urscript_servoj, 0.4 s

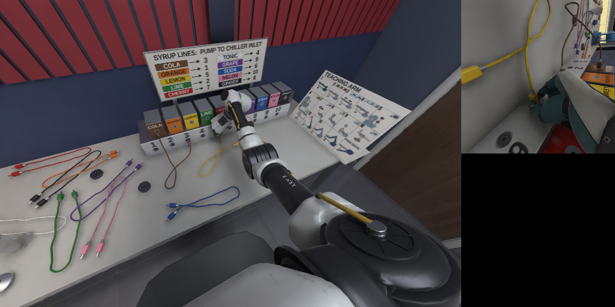R joints 56 11 50 42 -89 -127, 669 -245 45, 59 0 -81, -31 92 -23, 0, tips 25 44 121, 15 64 126, 7 46 62, -10 44 56, -22 42 51. Torso joints 353. Base. Head -25 48. Camera 74 -36 600, 58 -28 -76, -42 -91 1
servoj([0.9709, 0.1844, 0.8708, 0.7312, -1.5537, -2.2108])
rq_move(255)
set_thumb([0.025, 0.044, 0.121])
set_index([0.015, 0.064, 0.126])
set_middle([0.007, 0.046, 0.062])
set_ring([-0.010, 0.044, 0.056])
set_little([-0.022, 0.042, 0.051])
set_torso([0.353])
set_base([0.000, 0.000, 0.0000])
set_head([-0.4364, 0.8380])

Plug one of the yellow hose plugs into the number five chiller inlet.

servoj([1.0755, 0.1830, 0.6744, 0.7245, -1.5129, -2.3218])
set_thumb([0.020, 0.070, 0.107])
set_index([0.023, 0.024, 0.105])
set_middle([0.007, 0.046, 0.063])
set_ring([-0.010, 0.043, 0.055])
set_little([-0.021, 0.042, 0.051])
set_base([0.000, 0.000, -0.0001])
